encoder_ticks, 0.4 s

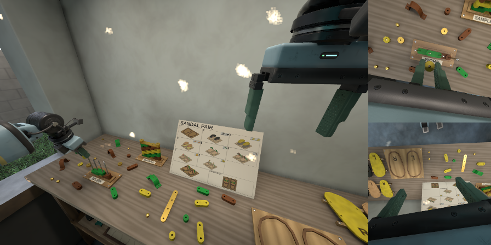R joints 148 28 -78 91 -57 115 -107, 412 -129 451, 0 0 -100, 0 100 0, 110. L joints 108 72 -77 80 -95 77 -4, 564 547 169, 33 -2 -94, -19 -98 -5, 21. Torso joints 427. Base. Camera 194 15 548, 89 15 -43, 16 -99 0
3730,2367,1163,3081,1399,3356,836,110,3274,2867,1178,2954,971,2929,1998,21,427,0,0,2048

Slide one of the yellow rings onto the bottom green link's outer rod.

3730,2367,1163,3081,1399,3357,836,110,3263,2844,1184,2852,978,2915,1918,1,427,0,0,2048
